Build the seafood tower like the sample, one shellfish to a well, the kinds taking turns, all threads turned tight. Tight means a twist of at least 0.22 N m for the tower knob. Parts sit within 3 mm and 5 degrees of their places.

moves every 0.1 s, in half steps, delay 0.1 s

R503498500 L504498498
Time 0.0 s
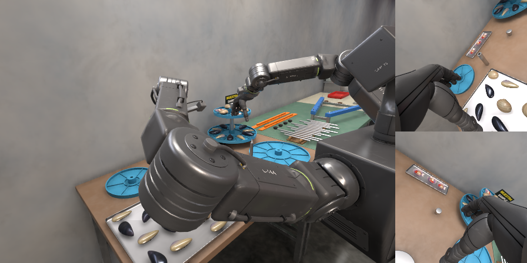C521 R542567475500600500457500590081t513490603i518589604m503590605r489590602l476588586e628518445 L478564400500600500544500410081t513510603i518411604m503410605r489410602l476412586e499532306

hold
Ri501500500r500491501l500498501
Rm501500500r500464495l502480506
Ri502500500m502500500r502446473l505455497
Rr502457456l506449473
Rl503468461
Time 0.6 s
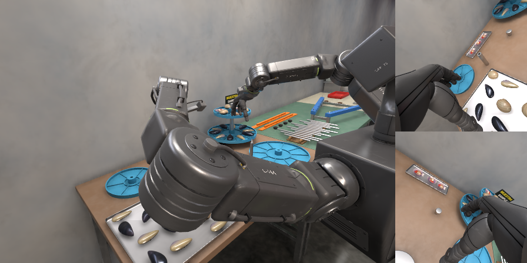C521 R542567475500600500457500590081t513490603i519589604m504590605r489553596l478566591e628518445 L478564400500600500544500410081t513510603i518411604m503410605r489410602l476412586e499532306

Rl502489471
Rl501499488
Ri500499500r500500496l501500495 Lm500501500r500501500
R512506504500500503500t500506501i500491501m500494500l500501496 L511496509500508500500t500494501i500506501m500506500r500506500l500504502
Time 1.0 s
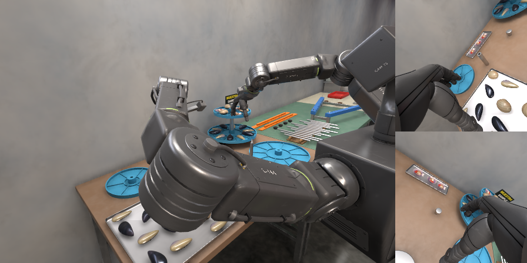C521 R542567475500600500457500590081t513489603i520589604m505590605r491533559l482532554e628518445 L478564400500600500544500410081t513510603i518411604m503410605r489410602l476412586e499532306

R525518513498500506500t500511501i500486501m500488500 L525492523500522500500t500489501i500511501m500512500r500512500l500509504
R548536529496500512500t500511501i500486501m500488500 L547486544500544500500t500488501i500512501m500512500r500512500
R570554547493500515500t500512500i500490500m500488500 L570480563500566500500t500488500i500511500m500512500r500512500l500505502
R587568561492500519500t500506500i500496500m500495500 L588474579502582501500t500495500i500502500m500501500r500505500l501505502
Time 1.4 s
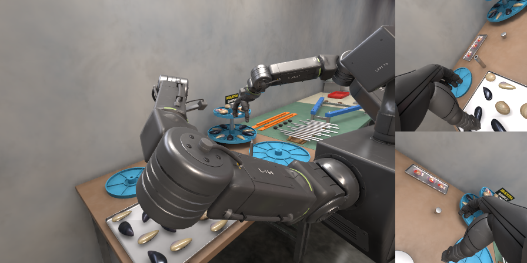C521 R544569476498600499457500590066t513499605i520576606m505579605r491533556l482533550e632519446 L481563403500600500535500406067t513501605i518421606m503421605r490421602l476420589e498533308

R599578568489500522500t500505500i500497500m500495500 L598470588502592501500t501482499i500509500m500505500r500505500l501507502
R605582570488500524500t500505500r500500499 L603470595503598500500t500497500i500503500m500504500
R607584572488500524500t501517499i500492500m500492499r500500498l500500498e616562538 L605470596501600498500t500490500i500505500l500503501
R607586572488500524500t500504500i500499500m500498500r500500499l501500500e612566530 L603472595501598498500t499505500i500499500
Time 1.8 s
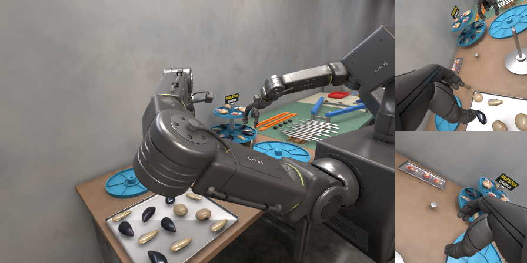C521 R556578485489599495457500590053t513506605i520571606m505573605r491533556l482533550e648526454 L492560414499600499497499400048t513488605i518429606m503426605r490427602l477426591e494529320

R605586573488500524500t501514498i500493499m500492499r500501499l500500499e608572523 L598472588501594498500
R607588575488500524500t499493500i500504499m500502500r500500501l500500501e601578518 L587476576503580497500i500499500
R607588575488500524500i500503500r500500501 L572480561503560497500
R608586573489500522500 L550488540503540497500
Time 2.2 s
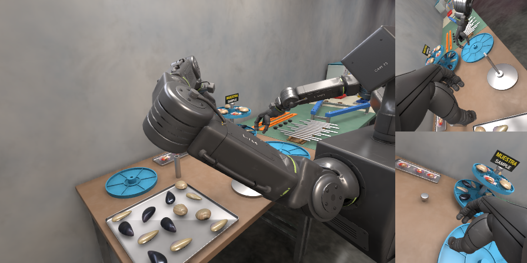C521 R573593498474596488457500590035t513518604i520565605m505566605r491534555l482533549e665536459 L509555430499600499444498417049t512491605i518430606m503429605r490429602l477427592e494523339

R607586572489500522500i500502500 L529492521
R607586572491500524500 L512496507
R605586573490500525500
R604584572491502524500
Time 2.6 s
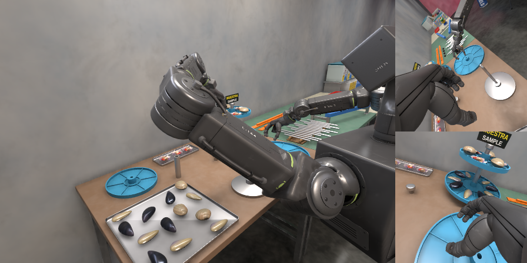C521 R589607510463591481456500590048t512509604i520570605m505570605r491534556l482533550e679550459 L515553435500600500430500428050t512492604i518430606m503429605r490429602l477427592e495521347

R598580570491502521500
R586570560493502518500
R570558547493500515500
R549540532497500510500
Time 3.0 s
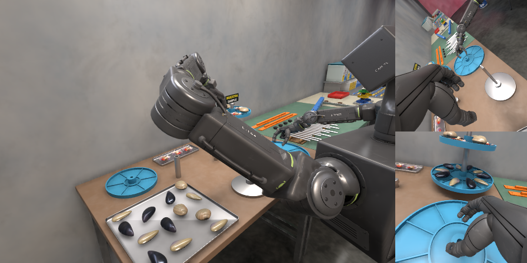C521 R603619521452584476456500590049t512509604i520570605m505570605r491534556l482533550e686564458 L515553436500600500430500428050t512492604i518430606m503429605r490429602l477427592e495522347

hold
R513508506
hold
hold
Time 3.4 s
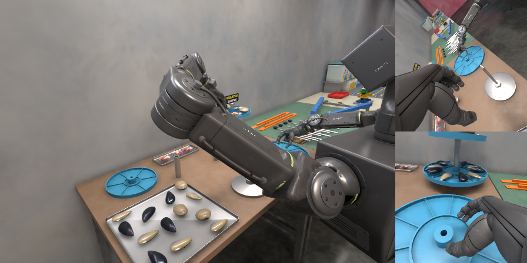C521 R609624525448582475456500590049t512509604i520570605m505570605r491534556l482533550e687570458 L515553436500600500430500428050t512492604i518430606m503429605r490429602l477427592e495522347

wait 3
R498496496 L501498496
L499498494
hold
hold
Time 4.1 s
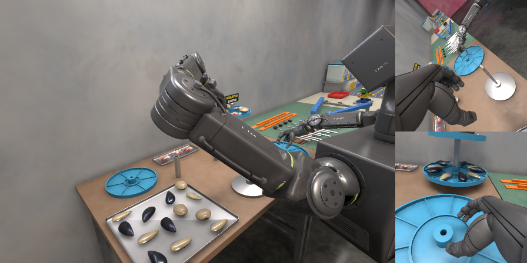C521 R609624525448582475457500590049t512509604i520570605m505570605r491534556l482533550e687570458 L515553435500600500430500428050t512492604i518430606m503429605r490429602l477427592e495522347

hold
R498500496
R489508491
R477518484
R471528482
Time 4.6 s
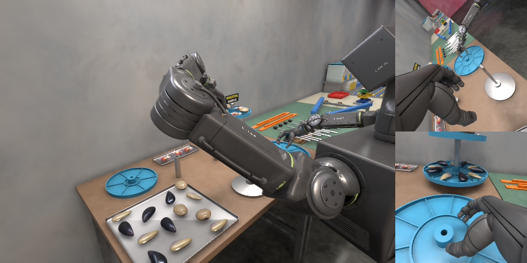C521 R609625525448582475457500590049t512509604i520570605m505570605r491534556l482533550e687570458 L515553435500600500430500428050t512492604i518430606m503429605r490429602l477427592e495522347

R470534483
R476532485
R479526488t500504500i500497500m500498500
Rt500506500i500495500m500495500
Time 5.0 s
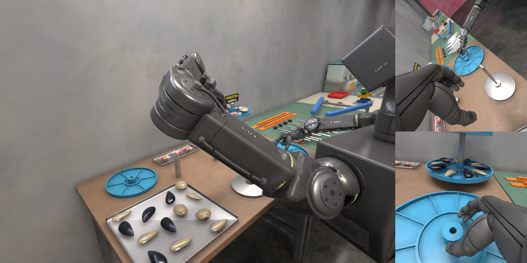C521 R605629522448582475456500590049t512509604i520570605m505570605r491534556l482533550e685572459 L515553435500600500430500428050t512492604i518430606m503429605r490429602l477427592e495522347

R494508495i500495500
R498504496t500504500i500495500m500495500
R500504497t500504500i500495500m500496500
Rt500504500i500496500m500496500
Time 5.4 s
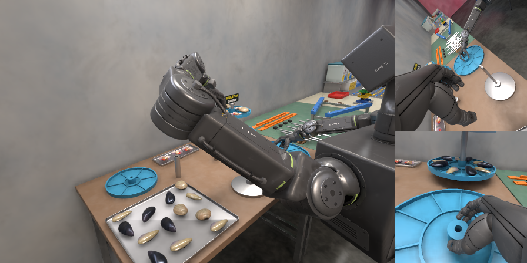C521 R603632521448582475457500590038t512514604i520565605m505565605r491534556l482533550e684573459 L515553435500600500430500428050t512492604i518430606m503429605r490429602l477427592e495522347

Rt500499500i500496500m500496500
Ri500496500m500496500
Ri500498500m500496500
Rt500507499m500498499
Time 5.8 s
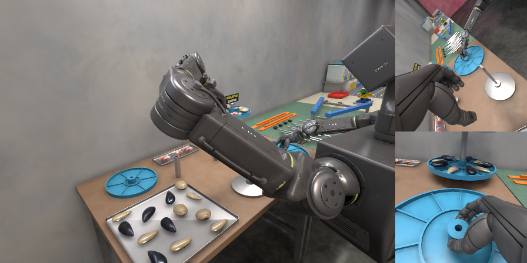C521 R603632521448582475456500590033t512515604i520561605m505561605r491534556l482533550e684573459 L515553435500600500430500428050t512492604i518430606m503429605r490429602l477427592e495522347

Rt501517497i499494499m500494498r500500498l501500498
R501494496t501519496i499492498m500493497
R501488498t502521495i499490497m500491497r500500497
R501476498t502523493i499488497m500488496l501500498
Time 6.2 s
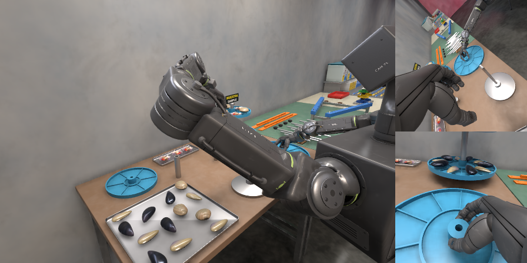C521 R603632521448582475456500590030t512517604i520559605m505560605r492533554l482533548e684573459 L515553435500600500430500428050t512492604i518430606m503429605r490429602l477427592e495522347

R501462498t503527491i498487496m499487495r500500498
R500444497t504530489i498486496m499485494r500500498l500500498
R499424494t505533487i498484495m499483493r500500498l500500498
R496404492t506534486m500482492r500500498
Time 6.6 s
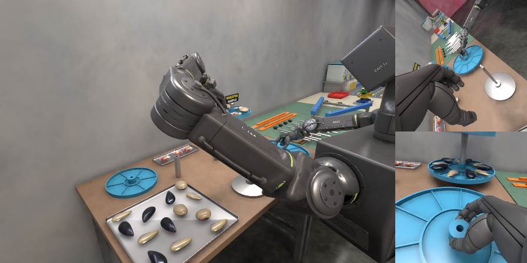C521 R603627521448582475457500590028t511518604i520558605m504560605r492533551l482533546e685571459 L515553435500600500430500428050t512492604i518430606m503429605r490429602l477427592e495522347

R495388488r500500498l500500498
R490372484501500498500r500500498
R485362475
R477356465
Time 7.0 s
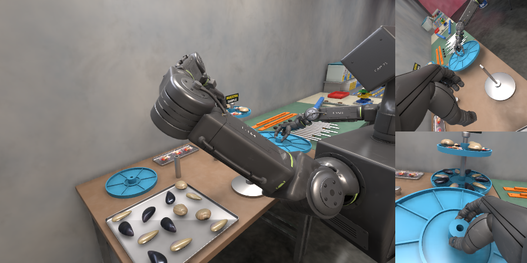C521 R602611520449582475457500590027t512519604i520558605m504560605r492533549l482533544e687564457 L515553435500600500430500428050t512492604i518430606m503429605r490429602l477427592e495522347

R470356455
R460362444501500498500t504533486i497484494r500501499l500501499e496440492
R454372434e495440491
R444384420e488440493
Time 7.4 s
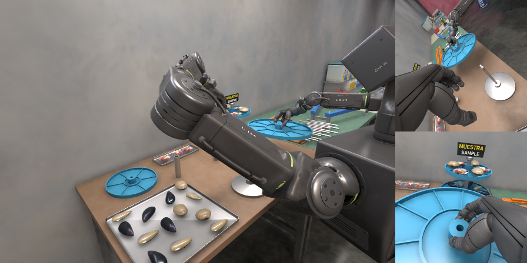C521 R597590514449583476457500590027t512519604i520558605m504560605r492534548l482534544e689555456 L515553435500600500430500428050t512492604i518430606m503429605r490429602l477427592e495522347

R437398410501498498500e481442495
R429414401e478444495
R424430394m501482493r500501499l500501499e471446497
R419446387501500498500e464448499
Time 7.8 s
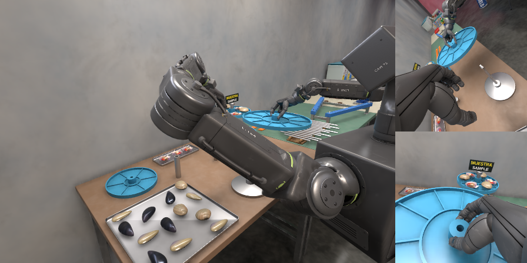C521 R587575500450583476456500590028t512519604i519558605m504560605r492534548l482534543e687546454 L515553435500600500430500428050t512492604i518430606m503429605r490429602l477427592e495522347

R416460382e456446500
R414470378e448446501
R412476377r499501500e438444501
R412482377500498500500e430444500
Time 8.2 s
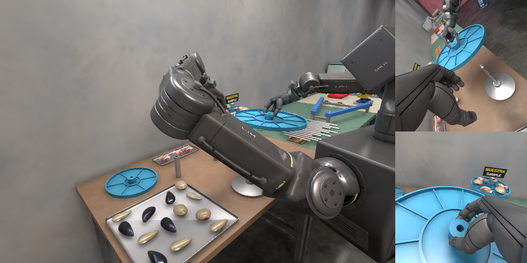C521 R574569482451584477457499590028t512519604i519558605m505560605r492535547l482535542e681538454 L515553435500600500430500428050t512492604i518430606m503429605r490429602l477427592e495522347

R414488378e422446498
R416496382501498498500e414448497
R420502386e411454495
R432512400e416464496
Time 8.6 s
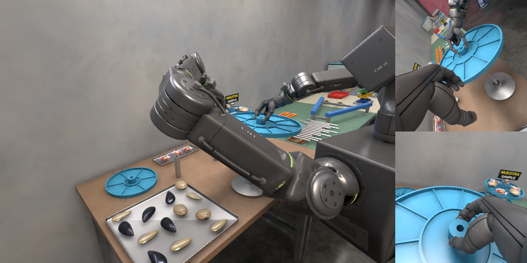C521 R560568464452584477456499590028t512519604i519558605m505560605r491536547l481535542e670529454 L515553435500600500430500428050t512492604i518430606m503429605r490429602l477427592e495522347

R443520418500500500500e426476496
R463528441e443490500
R476530463e459500503
R491522480e476504504
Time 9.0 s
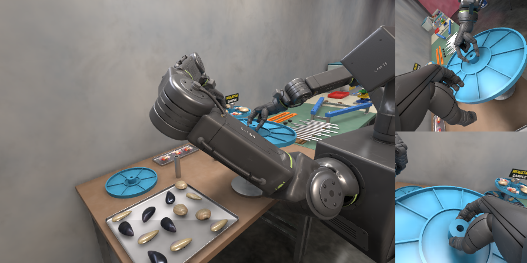C521 R551571452452585477456499590028t512519604i519558605m505560605r491536547l481535542e658524453 L514553435500600500430500428050t512492604i518430606m503429605r490429602l477427592e495522347

Re487504503
R503502497
hold
hold
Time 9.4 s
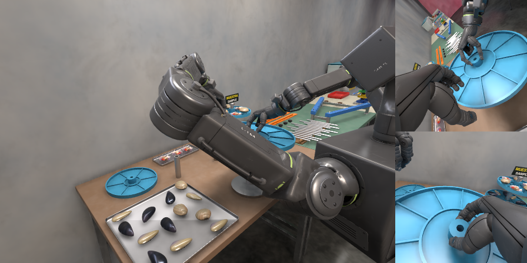C521 R550574450452585477456499590028t512519604i519558605m505560605r491536547l481535542e655524453 L514553435500600500430500428050t512492604i518430606m503429605r490429602l477427592e495522347

hold
hold
hold
R506496499
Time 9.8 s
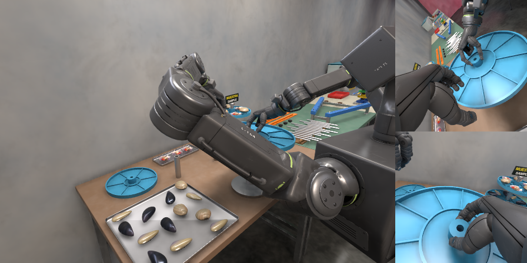C521 R550574450452585477456499590028t512519604i519558605m505560605r491536547l481535542e655525454 L514553435500600500430500428050t512492604i518430606m503429605r490429602l477427592e495522347

hold
hold
R506496499
hold
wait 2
